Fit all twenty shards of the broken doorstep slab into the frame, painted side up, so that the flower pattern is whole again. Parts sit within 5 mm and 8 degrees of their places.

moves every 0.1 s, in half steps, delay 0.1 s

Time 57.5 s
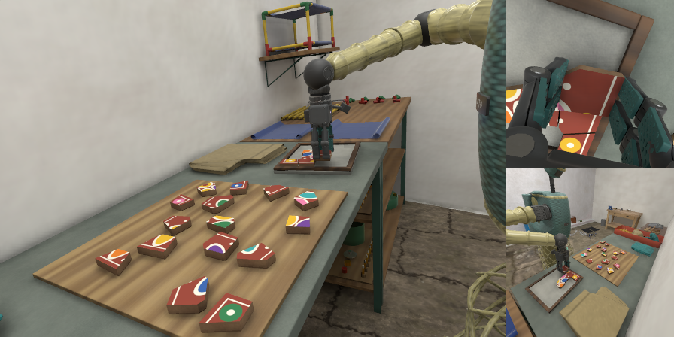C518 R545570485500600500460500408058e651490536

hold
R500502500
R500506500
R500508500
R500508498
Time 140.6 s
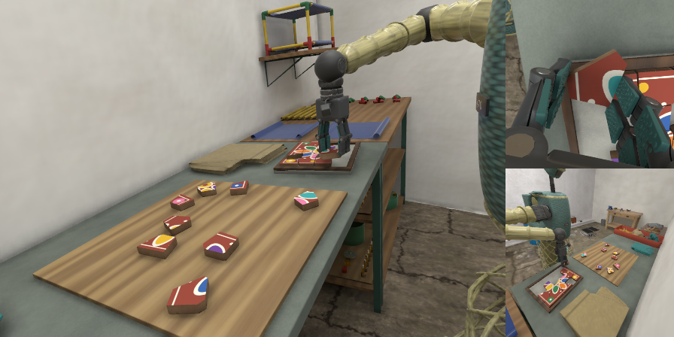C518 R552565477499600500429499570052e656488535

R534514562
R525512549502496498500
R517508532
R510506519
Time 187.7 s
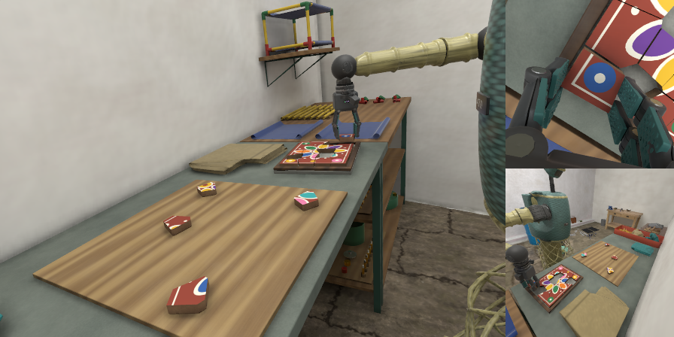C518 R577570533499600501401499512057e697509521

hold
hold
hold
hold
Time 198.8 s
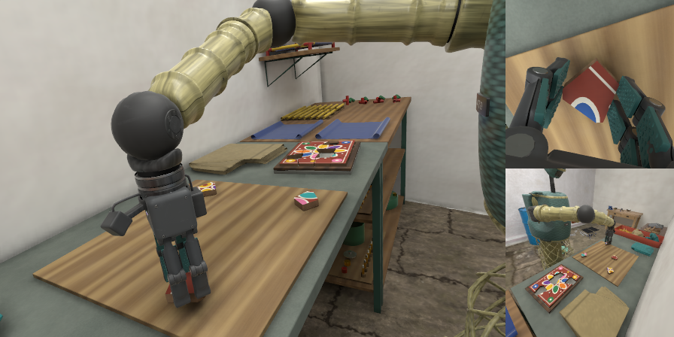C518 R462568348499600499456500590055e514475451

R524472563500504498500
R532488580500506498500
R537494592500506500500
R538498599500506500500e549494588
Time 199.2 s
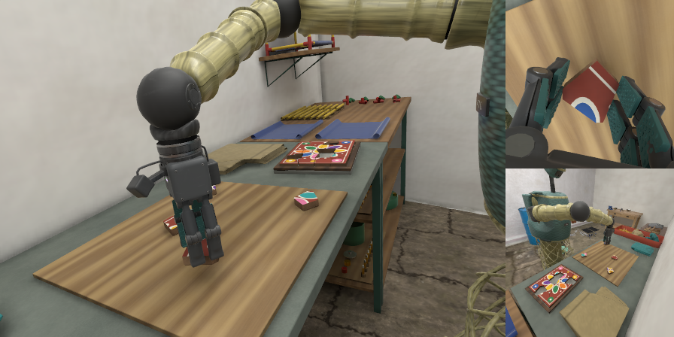C518 R469564365499600499459500591055e523470467

R538500599502506498500e551498586
R538500599502506498500
R538500599500506498500
R540498599500508498500
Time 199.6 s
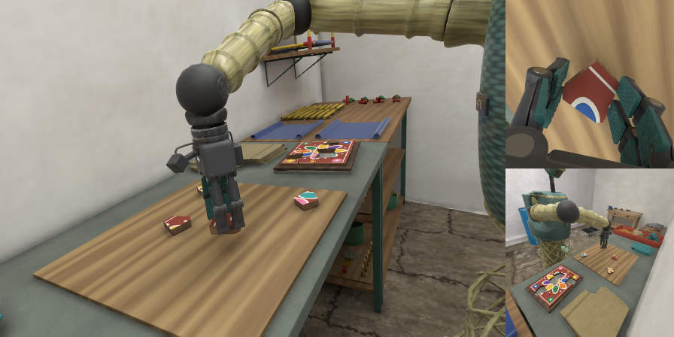C518 R476564385499600500463500593055e532470482

R538498599502508500500
R538500597502506500500e571498572
R538500597500506498500e575506572
R538500599500506498500e579502569
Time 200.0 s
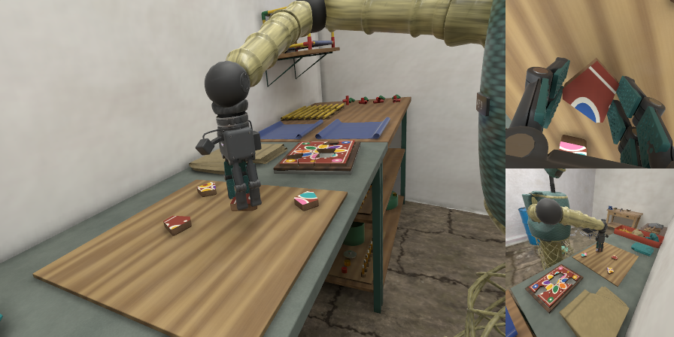C518 R486564409499600500468500595055e552469503

R538498599502506498500e580500563
R538498599502506500500
R538498597500506500500
R538500599500508498500
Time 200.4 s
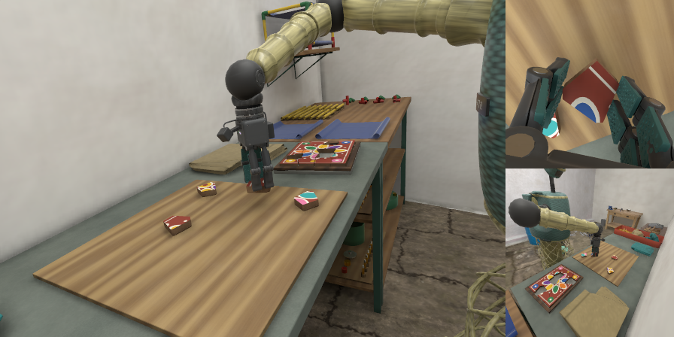C518 R495564431499600500473500596055e571469517

R538500599502508498500
R538498597502506500500e590512544
R538498597502506500500e594516542
R538500599500506498500e593512536
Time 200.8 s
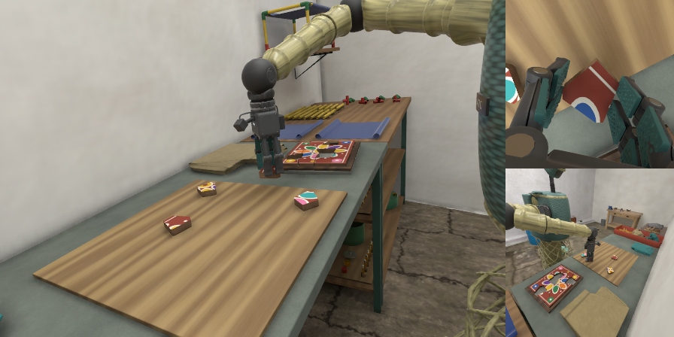C518 R502564451499600500477500597055e586471525

R538500597500506498500e589512530
R538498597502506500500e594516528
R538498597502506500500e592516524
R538500599502508500500e585518517
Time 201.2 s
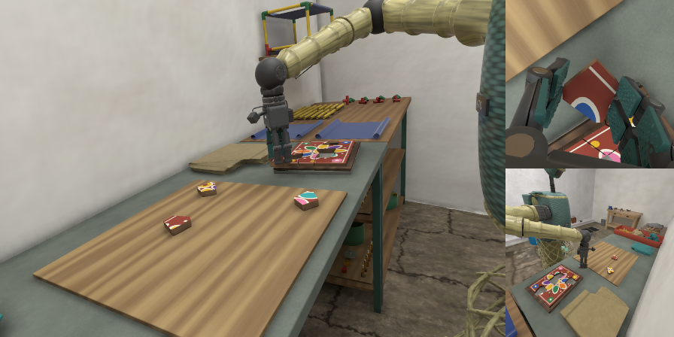C518 R512564475499600500482500598055e613475533

R536504596502508498500e581520515
R535508590502506498500
R532512580502504500500
R525514567502504500500
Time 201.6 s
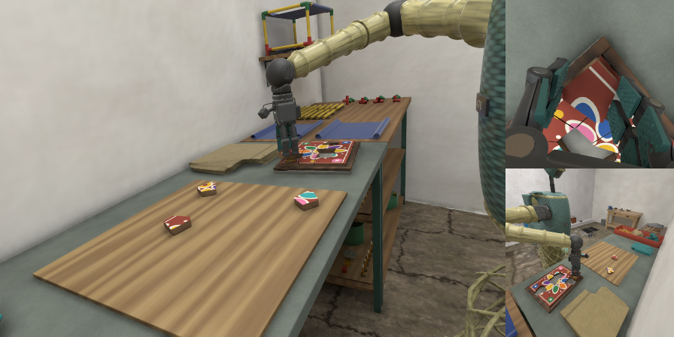C518 R520566496499600500487500599055e629480536

R519514552500504500500
R513510533
R508506519
hold
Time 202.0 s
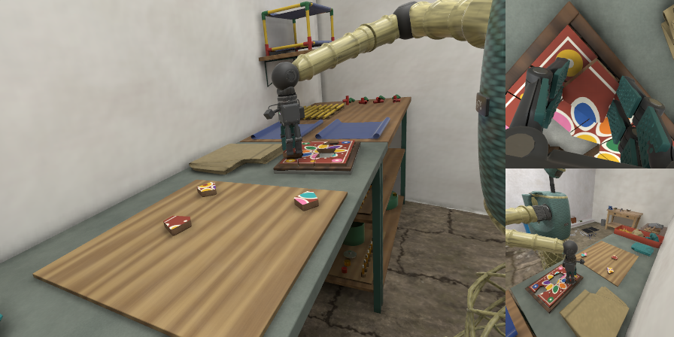C518 R523569504499600500489500599055e635482536

hold
R500498498
hold
hold
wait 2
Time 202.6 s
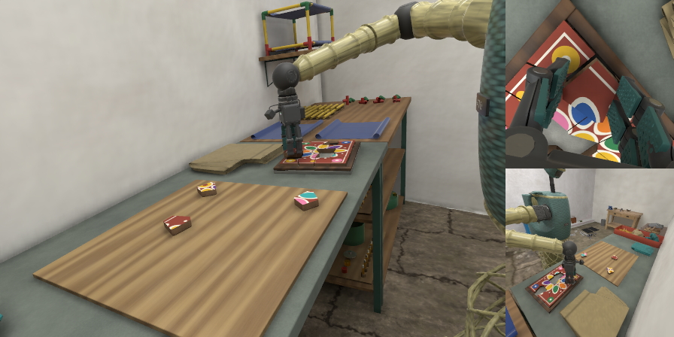C518 R523569505499600500489500599055e636482536

R498498496
hold
hold
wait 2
R502502502
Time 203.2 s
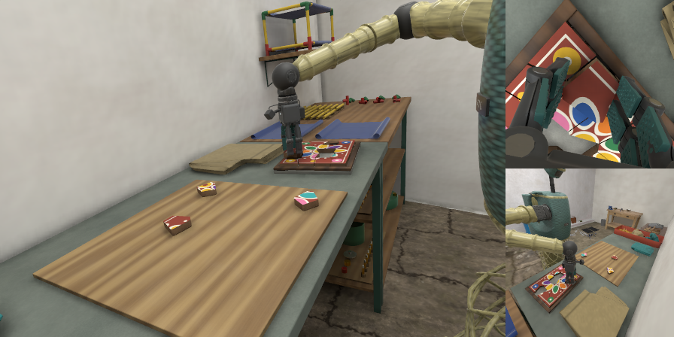C518 R523569504499600500489500599055e635482536

R502506502
R500508500
R498508498
R500508498
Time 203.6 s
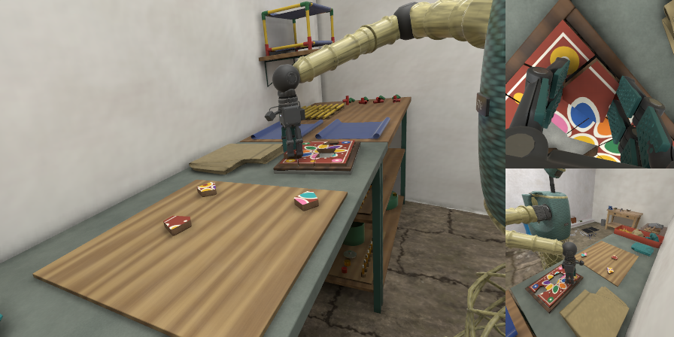C518 R523571505499600500489500599055e635482536

R500508498
R500508498
R500508498
R500506498
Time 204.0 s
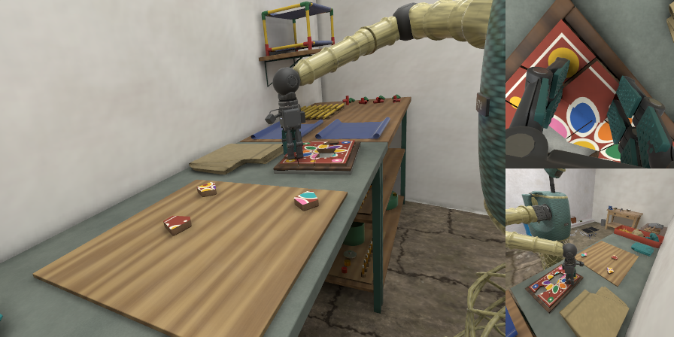C518 R523573505499600500489500599055e635483536

hold
hold
hold
R500500500500502500510
R500500500500502500505
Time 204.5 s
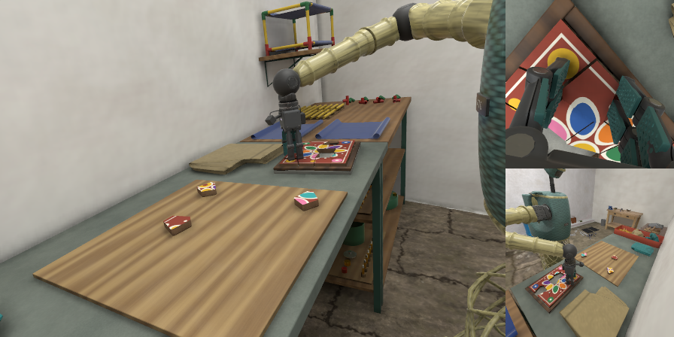C518 R523574504499600500489500599056e634483536

hold
hold
hold
hold
R498492498
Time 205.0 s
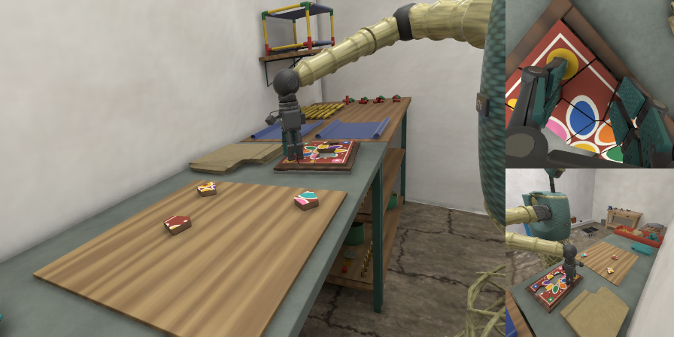C518 R523574505499600500490500599060e634483536

R499486494500498500500
R500476482500496500500
R499470468500494500505
R497472447500490500500
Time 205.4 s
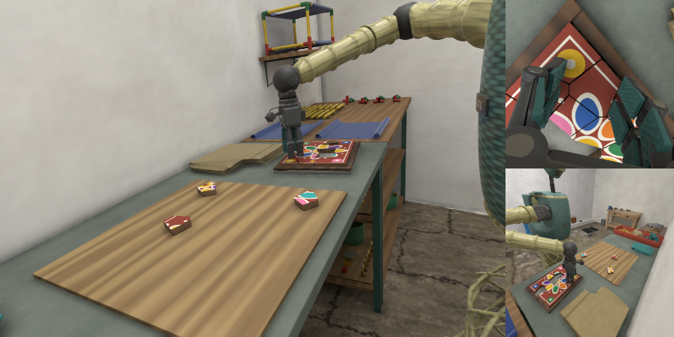C518 R523570502499600500488500599060e635482536

R496482427500488500500e474494499
R495492411500486500500
R496498403500482498500
R497498399500482498500
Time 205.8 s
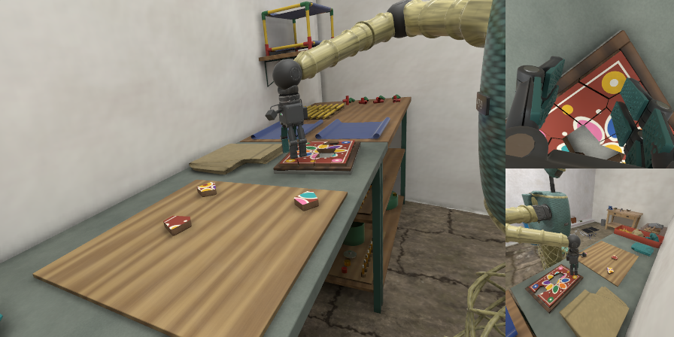C518 R522567485499600500478499597065e629480536

R497498397500482500500
R499500399500482500500
R496500401498482500500e431490487
R494500401498482500500e427492484
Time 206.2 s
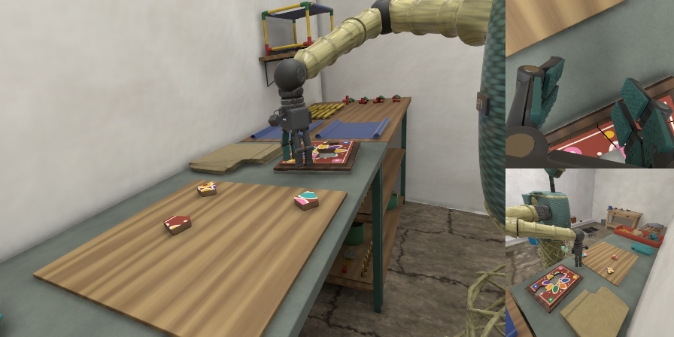C518 R521567460499600501462499593065e610475533

R497500399498482500500e422488480
R497500399498482500500e418486475
R496504401498482500500e413490469
R498510407500484500500e415494469
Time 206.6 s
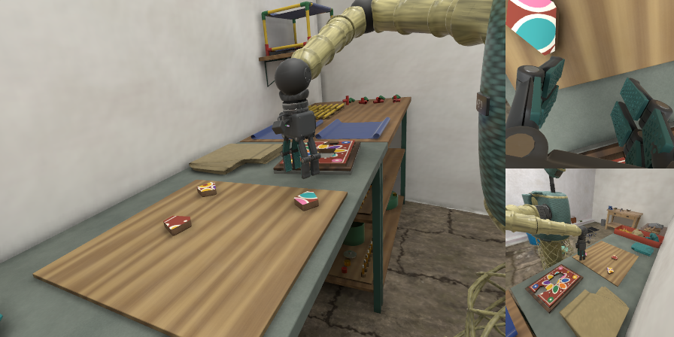C518 R521567441500600501451499587065e596473529

R497512415500486500500e419500467
R497514431498488500500e435504471
R499514448498490500500
R500510466498492500500
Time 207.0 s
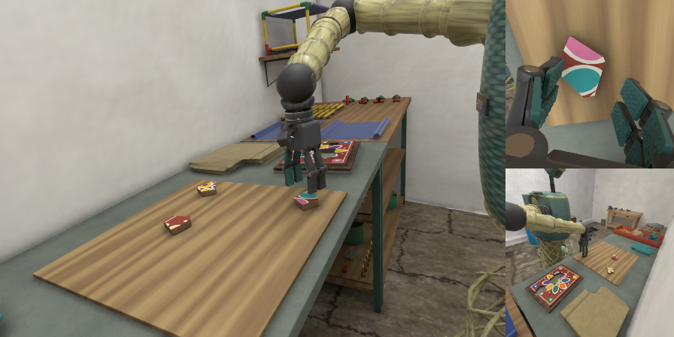C518 R520570424500600501443499582065e578472522

R500506478
R499502490
hold
R500500500
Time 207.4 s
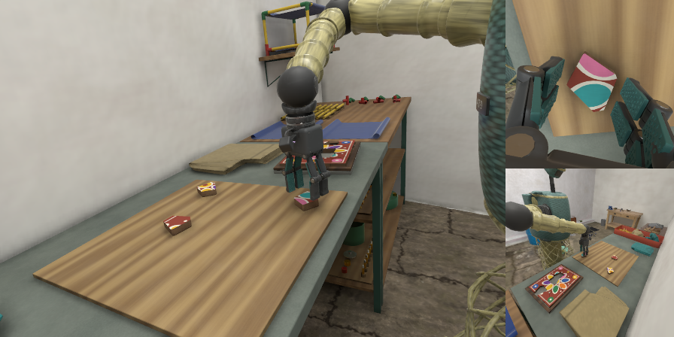C518 R520571419500600500440500580065e573472519

hold
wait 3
R500500502
hold
hold
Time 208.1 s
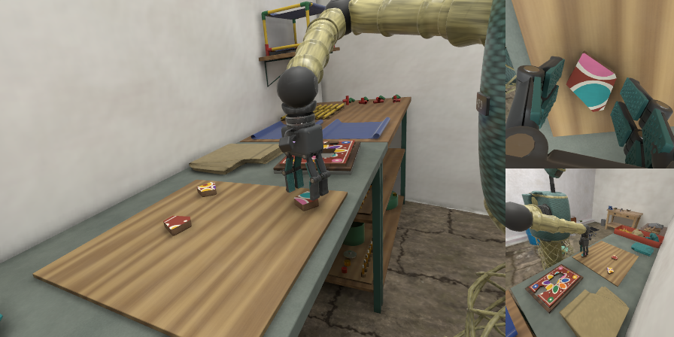C518 R520571420500600500440500580065e573473519

hold
R500502498
R500506498
R500512500
R500516500
R500514500
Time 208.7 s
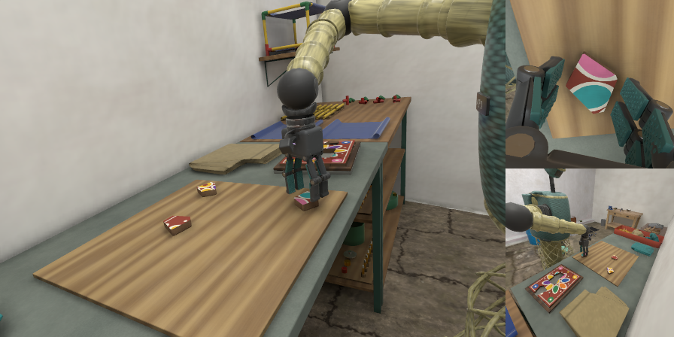C518 R520573420500600500440500580065e573474519

R500510500
hold
hold
hold
